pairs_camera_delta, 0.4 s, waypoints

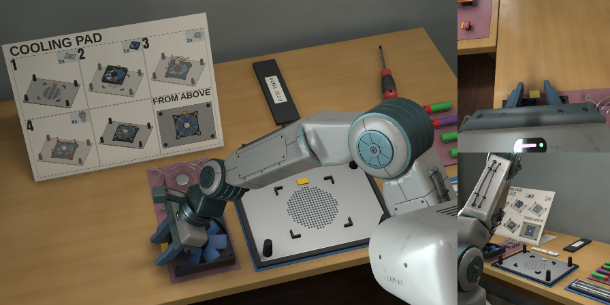R -136 189 1340, -57 63 53, -25 -75 62, 42. Base. Camera 1181, -1 -64 -77

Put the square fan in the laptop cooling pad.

position x=+0 y=-1 z=+0 rotation rx=+0.0 ry=+0.2 rz=+0.2 grip=-42 | base forward=+0 left=+0 turn_left=+0.0
